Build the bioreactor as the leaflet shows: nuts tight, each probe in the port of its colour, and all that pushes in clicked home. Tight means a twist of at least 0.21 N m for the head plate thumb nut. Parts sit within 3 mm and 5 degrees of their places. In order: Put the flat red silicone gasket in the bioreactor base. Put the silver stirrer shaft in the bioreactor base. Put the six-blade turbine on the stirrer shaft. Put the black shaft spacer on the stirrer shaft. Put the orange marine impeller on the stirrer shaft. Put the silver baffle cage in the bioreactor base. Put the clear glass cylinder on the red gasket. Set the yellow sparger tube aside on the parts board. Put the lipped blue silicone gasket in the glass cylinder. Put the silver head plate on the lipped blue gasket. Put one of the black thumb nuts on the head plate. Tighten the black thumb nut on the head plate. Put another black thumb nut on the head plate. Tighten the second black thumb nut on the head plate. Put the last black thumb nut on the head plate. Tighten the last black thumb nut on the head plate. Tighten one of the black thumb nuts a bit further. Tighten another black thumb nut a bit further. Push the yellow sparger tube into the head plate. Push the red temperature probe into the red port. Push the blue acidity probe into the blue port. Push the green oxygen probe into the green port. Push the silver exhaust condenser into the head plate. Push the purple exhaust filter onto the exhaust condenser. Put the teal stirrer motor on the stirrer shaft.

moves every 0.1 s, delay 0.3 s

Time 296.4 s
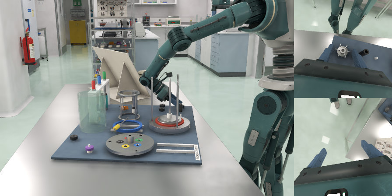C516 R606521694500600500427500431110e676470722 L547616615578562496494502400060e538531575

L500500500500500500460
L500500500500500500460
L500500500500500500460
L500500500500500501460
L500500500500500501490
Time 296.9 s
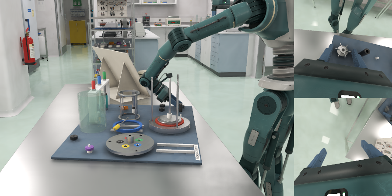C516 R606521694500600500427500431110e676470722 L547616615578562495493501400050e538531576

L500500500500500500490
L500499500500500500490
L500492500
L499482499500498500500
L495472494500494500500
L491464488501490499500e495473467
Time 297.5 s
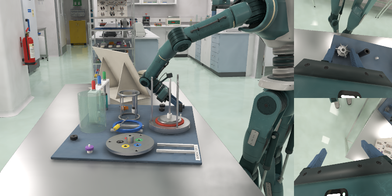C516 R606521694500600500427500431110e676470722 L547615615578562495493501400045e538530575

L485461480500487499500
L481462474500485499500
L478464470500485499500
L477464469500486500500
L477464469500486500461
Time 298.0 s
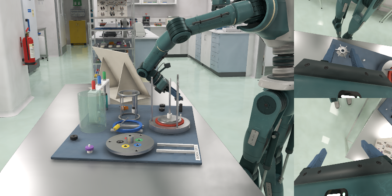C516 R606521694500600500427500431110e676469722 L542599609578563508509501400046e536517556

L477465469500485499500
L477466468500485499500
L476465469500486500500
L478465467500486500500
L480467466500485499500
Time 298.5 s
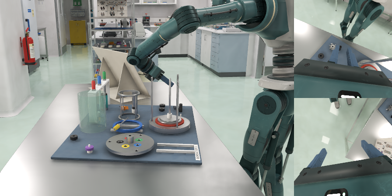C516 R606521694500600500427500431110e676470722 L529580592573562529536502407016e543508537

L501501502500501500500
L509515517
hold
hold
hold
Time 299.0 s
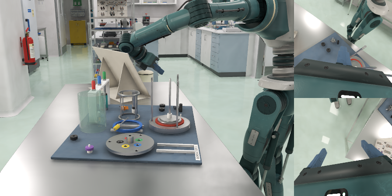C516 R606521694500600500427500431110e676469722 L523570584568562538548502412000e546505531

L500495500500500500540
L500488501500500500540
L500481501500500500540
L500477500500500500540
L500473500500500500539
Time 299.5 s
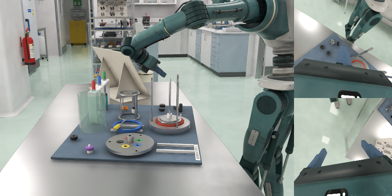C516 R606521694500600500427500431110e676469722 L523569583568563539548502412007e547505530

L500473500
L500478500
L500486500
L500493500
hold
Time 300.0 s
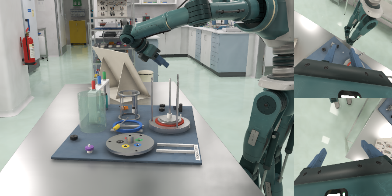C516 R606521694500600500427500431110e676469722 L523556584568563539548502412052e549503527

hold
hold
B502499504
B509497517
B519494535
B527491551
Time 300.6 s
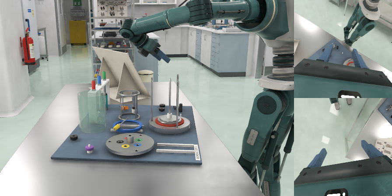C516 R606521694500600500428500431110e676469723 L523553583568563539548502412060e550503527

B533489561
B535489565
L500500500 B534489563
B529491555
B522493541
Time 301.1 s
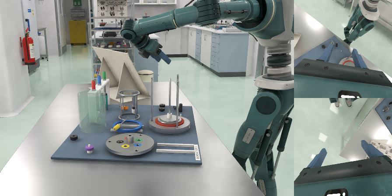C516 R584521696500600500442500419110e647469737 L523553572559563551564502423060e559503521

B512496524
hold
hold
hold
hold
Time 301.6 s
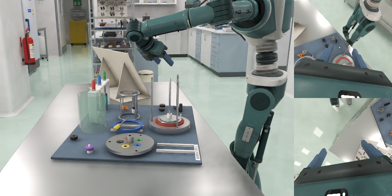C516 R567521695500600500453500412110e625469743 L523553563552562558573502432060e566503518

hold
hold
hold
R500502500 L500502500
R500508500e500508500 L500508500e500508500
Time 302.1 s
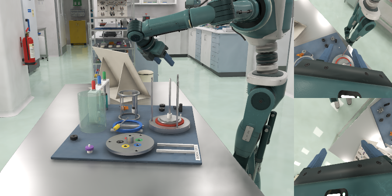C516 R568521694500600500452500412110e626469743 L524553563552563558573502432060e566503518

R500516500e500517500 L500516500e500517500
R500521500e500521500 L500520500e500522500
R500518500e500519500 L500518500e500520500
R500512500e500513500 L500512500e500513500
L500505500
hold
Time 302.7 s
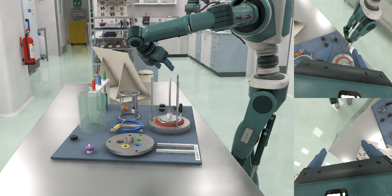C516 R568528694500600500452500412110e626477743 L524560563552563558573502432060e566511518

hold
hold
L499505506500505500500
L498510512500512500500
L496517522500520500500
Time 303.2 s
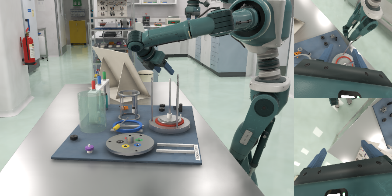C516 R568530694500600500452500412110e626479743 L524562563552563558573502432060e566512518

L494523528500526500500
L495527533500531500500e458512544
L497528533499533500500e460512549
L501527533499534500500e466512550
L506527531500533500500
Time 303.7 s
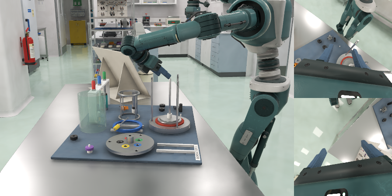C516 R568530694500600500453500412110e625478743 L522572575571562534541502409060e550517532

L511527530500533500500
L516527528500534500500
L520526528500534501500
L524525527500533501500
L527525527500533500500e494508535
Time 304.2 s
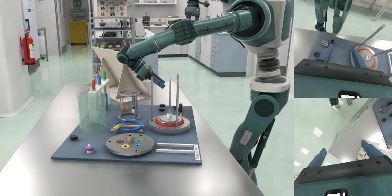C516 R568530694500600500453500412110e626479743 L525586590578562490486502401060e537524557

L528525527500533500500e494504541
L524527524500529500500e497507540
L519530519500522500500e501513535
L511527510500513500500
L504520504
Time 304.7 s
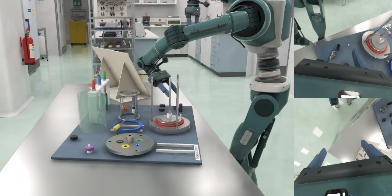C516 R568530694500600500453500412110e626479743 L539600605557563447431502428060e534529577

L500510501500501501500
L500504500
hold
hold
hold
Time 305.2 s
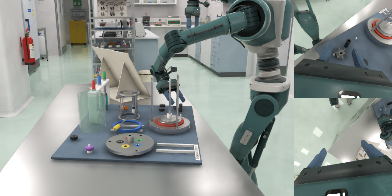C516 R568530694500600500453500412110e625479743 L543610609547563438419501441060e535534584

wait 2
L500506501501499499500
L501513502
L501516501
L500515500
L500509500
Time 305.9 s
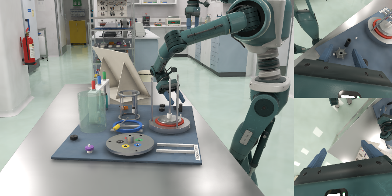C516 R568530694500600500452500412110e626479743 L543612609548563439420502440060e535535585

hold
hold
L500500500500500500460
L500500500500500500460
L500500500500500500460
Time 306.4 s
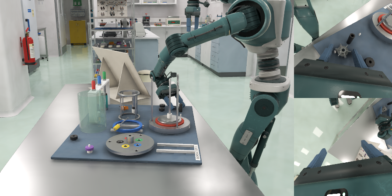C516 R568530694500600500452500412110e626479743 L543617609548563439420502440060e536538586

L500500500500500500460
L498500498500500500490
L498500498500500500490
L497499498500499501490
L498491498
L498480499499496500500
